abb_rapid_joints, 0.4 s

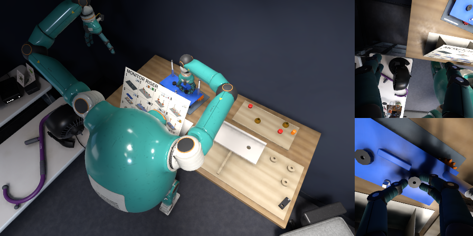R joints 99 29 -79 78 -89 84 -36, 502 10 913, 1 0 -100, 27 -96 1, 23, tips 0 -21 144, 12 19 146, -12 18 146. L joints 148 104 -102 104 -61 115 -58, 332 410 1216, -1 -1 -100, 0 -100 1, 126, tips 0 75 145, 12 -74 147, -12 -74 147. Torso joints 466. Base. Camera -220 -358 1876, 46 28 -84, 48 -88 -3
T_ROB_R: MoveAbsJ [99.5,29.4,-78.6,78.2,-89.4,84.3,-36.2], vmax, fine, tool0;
T_ROB_R: g_MoveTo 22.7;
T_ROB_R: Set_thumb [0.0,-21.2,144.5];
T_ROB_R: Set_index [11.5,18.9,146.0];
T_ROB_R: Set_middle [-11.5,18.4,145.8];
T_ROB_L: MoveAbsJ [148.4,104.3,-102.0,103.7,-60.9,114.9,-58.2], vmax, fine, tool0;
T_ROB_L: g_MoveTo 126.1;
T_ROB_L: Set_thumb [0.0,75.1,145.4];
T_ROB_L: Set_index [11.5,-74.0,146.6];
T_ROB_L: Set_middle [-11.5,-74.0,146.6];
Set_torso [465.6];
Set_base [0.0,0.0,0.0];

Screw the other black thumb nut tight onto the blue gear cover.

T_ROB_R: MoveAbsJ [99.3,29.4,-78.4,78.5,-89.6,84.6,-85.5], vmax, fine, tool0;
T_ROB_R: g_MoveTo 21.7;
T_ROB_R: Set_thumb [0.0,-19.1,145.5];
T_ROB_R: Set_index [11.5,16.9,147.0];
T_ROB_R: Set_middle [-11.5,20.3,146.8];
